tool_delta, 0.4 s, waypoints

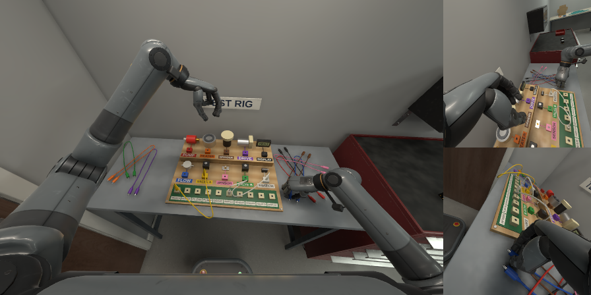R 302 626 270, -1 100 0, -91 0 41, 7, tips 17 34 123, 24 58 124, 6 56 124, -13 41 61. L -38 307 423, 20 94 -28, -81 0 -58, 27, tips 17 -25 123, 25 -68 125, 6 -68 125, -13 -40 67. Base. Head 0 49. Camera 642, 0 75 66, 100 0 0

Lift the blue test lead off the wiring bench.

R500500493500501501493t502513496i500495498m500494497r500501497 L500500500500500500510t500505500i500495500m500495500r500499500 B500500500
